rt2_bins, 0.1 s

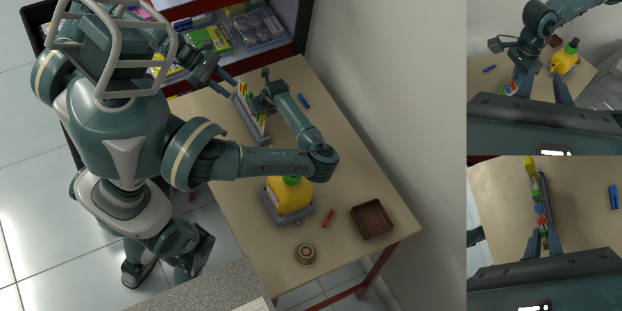R 466 -145 135, 20 34 -92, 86 -51 -1, 15. L 372 -89 302, 15 -86 -49, -99 -17 -1, 36. Base. Camera -467 -661 1596, 43 29 -86, 57 -82 1

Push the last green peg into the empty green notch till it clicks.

0 128 129 126 128 128 128 255 128 128 128 128 128 128 172 128 128 128
